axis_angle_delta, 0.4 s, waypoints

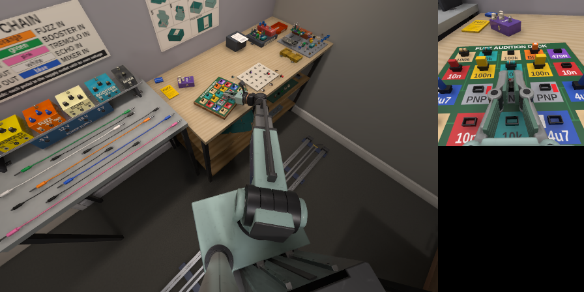R 763 -104 56, 73 63 -26, 66 -75 0, 7. Base. Camera 19 152 790, 47 -13 -87, -27 -96 0

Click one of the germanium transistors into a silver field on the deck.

rotation: -0.58 0.36 -0.73 0.4; gripper: 1.7
base: 0.0 -0.1 0.1
